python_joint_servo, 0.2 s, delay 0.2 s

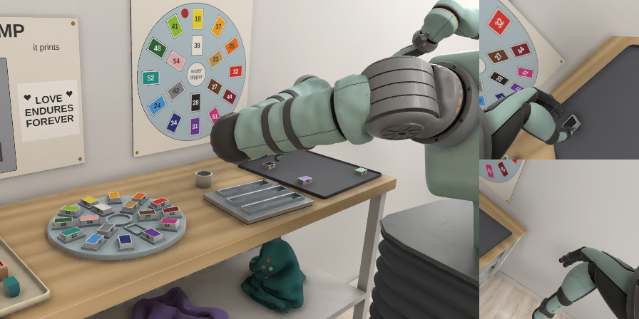R joints 85 91 -52 124 -130 90 -148, 506 -269 1009, 0 0 -100, 100 0 0, 81, tips 13 -10 103, 18 89 104, 3 90 105. L joints 70 38 -54 106 74 -127 131, 564 97 840, 4 1 -100, -94 -33 -4, 25, tips 12 -21 104, 18 -58 105, 4 -58 105. Torso joints 165. Base. Camera -345 805 1199, 79 -53 -31, -55 -84 5
right.servo_j([1.478, 1.586, -0.903, 2.171, -2.272, 1.579, -2.581])
right.gripper.move(0.081)
right.move_thumb(0.013, -0.010, 0.103)
right.move_index(0.018, 0.089, 0.104)
right.move_middle(0.003, 0.090, 0.105)
left.servo_j([1.229, 0.658, -0.942, 1.852, 1.291, -2.223, 2.285])
left.gripper.move(0.025)
left.move_thumb(0.012, -0.021, 0.104)
left.move_index(0.018, -0.058, 0.105)
left.move_middle(0.004, -0.058, 0.105)
torso.move(0.165)
base.move(0.000, 0.000, 0.000)

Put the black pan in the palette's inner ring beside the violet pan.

left.servo_j([1.221, 0.661, -0.943, 1.850, 1.276, -2.207, 2.273])
left.move_thumb(0.012, -0.020, 0.104)
left.move_index(0.018, -0.057, 0.105)
left.move_middle(0.004, -0.058, 0.106)
